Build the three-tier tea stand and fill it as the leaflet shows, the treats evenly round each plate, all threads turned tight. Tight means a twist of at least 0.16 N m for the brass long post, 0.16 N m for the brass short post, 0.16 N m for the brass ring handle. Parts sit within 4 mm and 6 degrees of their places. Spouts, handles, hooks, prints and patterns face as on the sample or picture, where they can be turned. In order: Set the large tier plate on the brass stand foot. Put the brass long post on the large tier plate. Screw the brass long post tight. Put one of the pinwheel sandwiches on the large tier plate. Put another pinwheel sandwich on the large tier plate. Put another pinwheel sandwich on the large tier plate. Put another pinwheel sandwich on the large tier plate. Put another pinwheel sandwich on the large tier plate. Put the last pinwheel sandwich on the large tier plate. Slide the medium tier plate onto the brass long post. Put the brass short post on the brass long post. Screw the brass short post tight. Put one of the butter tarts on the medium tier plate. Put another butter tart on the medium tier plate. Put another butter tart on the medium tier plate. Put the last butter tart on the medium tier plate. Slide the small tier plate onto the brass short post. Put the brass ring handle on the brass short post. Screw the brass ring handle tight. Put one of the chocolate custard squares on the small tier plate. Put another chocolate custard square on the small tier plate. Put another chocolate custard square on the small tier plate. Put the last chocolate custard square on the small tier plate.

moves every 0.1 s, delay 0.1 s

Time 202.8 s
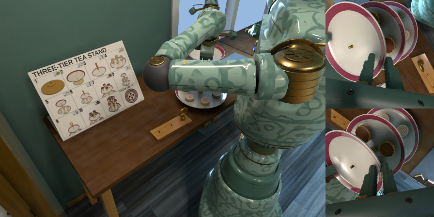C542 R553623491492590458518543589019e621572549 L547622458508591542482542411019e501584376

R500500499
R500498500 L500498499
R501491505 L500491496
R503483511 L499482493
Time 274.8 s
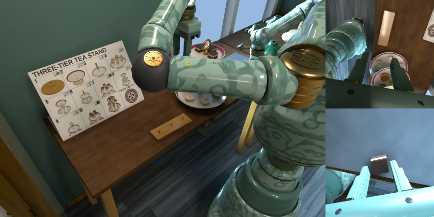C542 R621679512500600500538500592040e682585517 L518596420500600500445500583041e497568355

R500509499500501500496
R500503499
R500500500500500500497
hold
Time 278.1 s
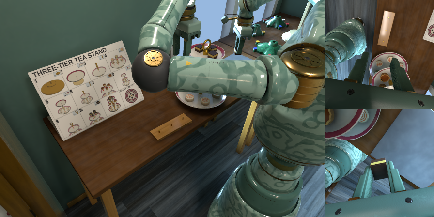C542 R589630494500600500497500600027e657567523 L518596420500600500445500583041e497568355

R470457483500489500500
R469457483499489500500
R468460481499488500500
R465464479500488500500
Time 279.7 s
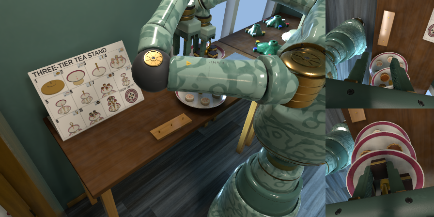C542 R540621467500600500439500579027e603564503 L518596420500600500445500583041e497568355

hold
hold
R502502502
R503502503
R502502503
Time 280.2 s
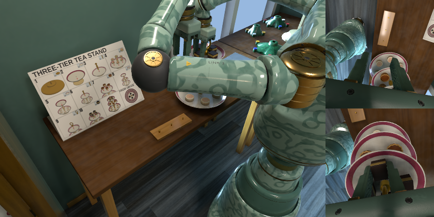C542 R541622467500600500439500579027e603565503 L518596420500600500445500583041e497568355

R501502502
R501502501
R501502500500500500513
hold
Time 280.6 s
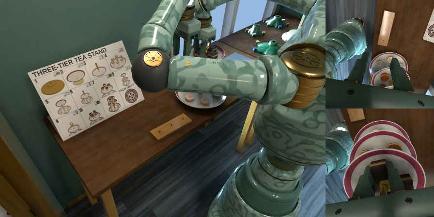C542 R541622468500600500439500579027e604565504 L518596420500600500445500583041e497568355

hold
hold
R500497500
R500488500
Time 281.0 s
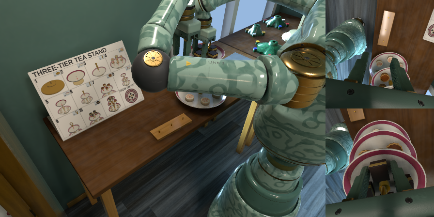C542 R541623468500600500439500579040e604565504 L518596420500600500445500583041e497568355

R500478499
R497475496
R493478491
R486479483
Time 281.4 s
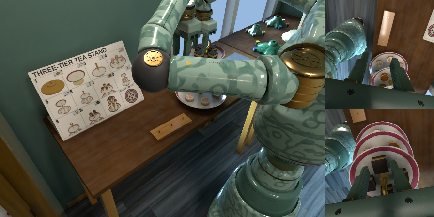C542 R540614467500600500439500579040e604560503 L518596420500600500445500583041e497568355

R479478476
R480481476
R486487482
R494493491
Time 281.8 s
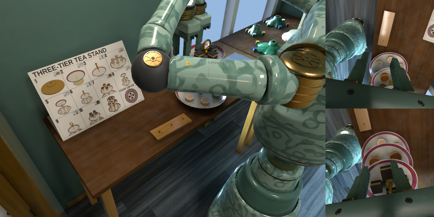C542 R532606457500600500439500579040e596555494 L518596419500600500445500583041e497568355

hold
hold
R500500500
hold
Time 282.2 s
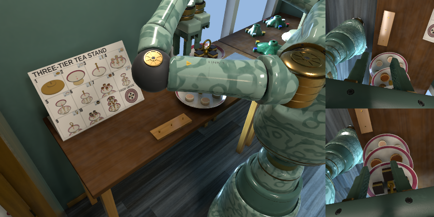C542 R531605456500600500439500579040e595554492 L518596420500600500445500583041e497568355

hold
hold
hold
hold
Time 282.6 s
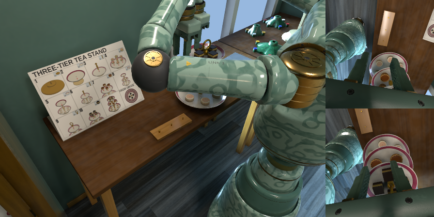C542 R531605456500600500439500579040e595554492 L518596420500600500445500583041e497568355

hold
hold
hold
hold
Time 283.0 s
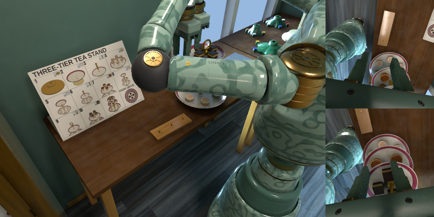C542 R531605456500600500439500579040e595554492 L518596420500600500445500583041e497568355

done
